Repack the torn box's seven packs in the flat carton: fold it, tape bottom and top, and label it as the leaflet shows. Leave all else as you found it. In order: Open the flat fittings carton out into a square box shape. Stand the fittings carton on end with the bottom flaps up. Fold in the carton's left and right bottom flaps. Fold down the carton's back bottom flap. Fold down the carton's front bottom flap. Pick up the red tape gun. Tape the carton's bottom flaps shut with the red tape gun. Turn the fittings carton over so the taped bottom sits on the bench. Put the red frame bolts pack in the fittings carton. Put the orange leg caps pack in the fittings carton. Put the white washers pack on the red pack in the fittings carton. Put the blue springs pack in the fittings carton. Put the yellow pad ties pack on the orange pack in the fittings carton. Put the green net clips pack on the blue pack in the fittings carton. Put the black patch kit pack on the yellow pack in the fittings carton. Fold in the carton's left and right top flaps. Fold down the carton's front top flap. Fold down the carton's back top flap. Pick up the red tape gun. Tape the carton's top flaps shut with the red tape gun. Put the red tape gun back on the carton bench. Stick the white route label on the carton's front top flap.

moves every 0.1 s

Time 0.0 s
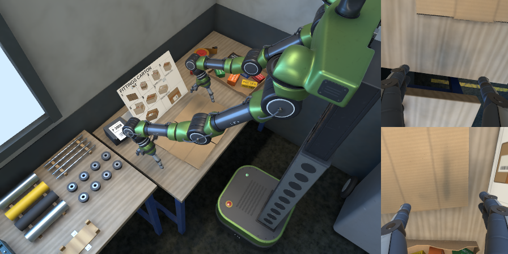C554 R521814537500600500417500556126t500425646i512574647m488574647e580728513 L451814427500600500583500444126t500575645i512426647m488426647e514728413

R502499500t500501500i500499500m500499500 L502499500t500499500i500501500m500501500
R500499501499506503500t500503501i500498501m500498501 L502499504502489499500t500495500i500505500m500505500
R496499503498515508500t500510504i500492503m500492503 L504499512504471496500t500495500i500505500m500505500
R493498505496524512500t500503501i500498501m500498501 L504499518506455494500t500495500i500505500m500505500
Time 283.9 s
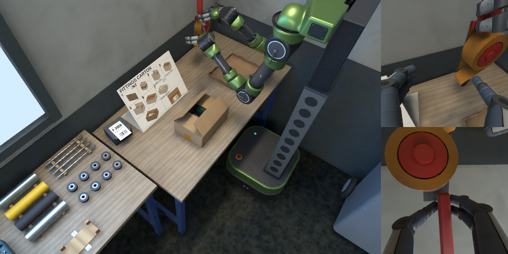C554 R517743633418542539456498410016t500481644i512515645m488514646e625768582 L511761603452550572586512550107t500563645i512439647m488439647e580773503

B484541500
B482546500
B480551500
B479555500
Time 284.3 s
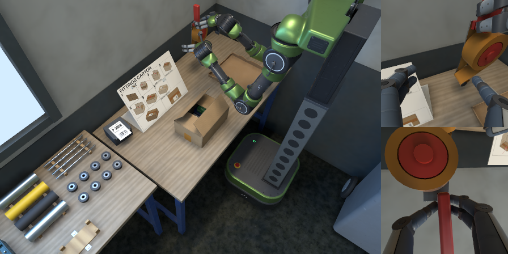C554 R512743612418542539456498410016t500481644i512515645m488514646e620768563 L505761582452550572586512550107t500563645i512439647m488439647e575773484

B477559500
B476562500
B474566500
B474568500
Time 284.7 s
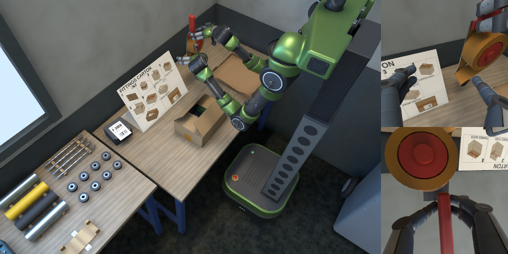C554 R505743586418542539456498410016t500481644i512515645m488514646e613768537 L498761556452550572586512550107t500563645i512439647m488439647e568773458

B473570500
B472571500
B471572500
B472573500
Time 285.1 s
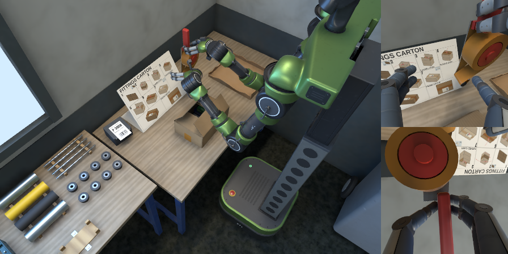C554 R498743559418542539456498410016t500481644i512515645m488514646e605768507 L491761529452550572586512550107t500563645i512439647m488439647e560773427

B472573500
B472572500
B472570500
B473569500
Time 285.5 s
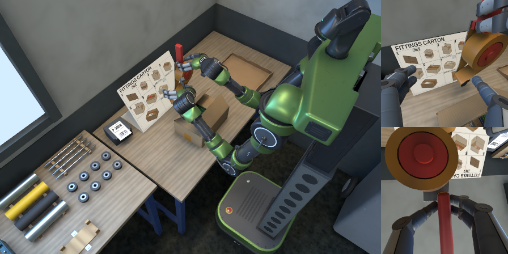C554 R490743528418542539456498410016t500481644i512515645m488514646e597768476 L483761498452550572586512550107t500563645i512439647m488439647e552773397

B474567500
B475564500
B476561500
B478557500
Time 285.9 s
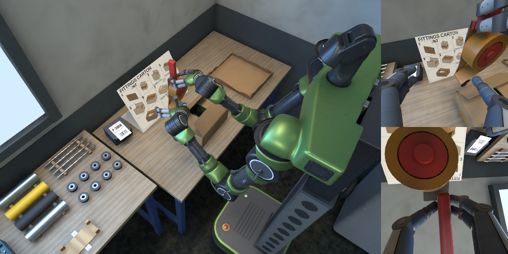C554 R482743496418542539456498410016t500481644i512515645m488514646e590768448 L475761467452550572586512550107t500563645i512439647m488439647e545773369

B479553499
B481548500
B483544500
B485539500
